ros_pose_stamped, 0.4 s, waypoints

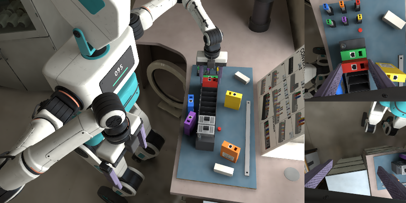R 360 -275 413, 0 0 -100, 0 100 0, 128. L 365 353 124, 1 0 -100, 95 31 0, 69. Base. Camera 658 -513 1138, -38 50 -78, 87 48 -11
right_pose: {position: {x: 0.3599, y: -0.2751, z: 0.4126}, orientation: {x: 0.000, y: 1.000, z: 0.000, w: 0.000}}
right_gripper: {position: 0.1280}
left_pose: {position: {x: 0.3647, y: 0.3535, z: 0.1240}, orientation: {x: 0.587, y: 0.810, z: 0.000, w: 0.003}}
left_gripper: {position: 0.0695}
base: {forward: 0.0000, left: 0.0000, turn_left: 0.000}

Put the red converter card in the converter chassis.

right_pose: {position: {x: 0.3603, y: -0.2750, z: 0.4122}, orientation: {x: 0.000, y: 1.000, z: 0.000, w: 0.000}}
left_pose: {position: {x: 0.3648, y: 0.3532, z: 0.0978}, orientation: {x: 0.587, y: 0.810, z: -0.001, w: 0.003}}
left_gripper: {position: 0.0565}
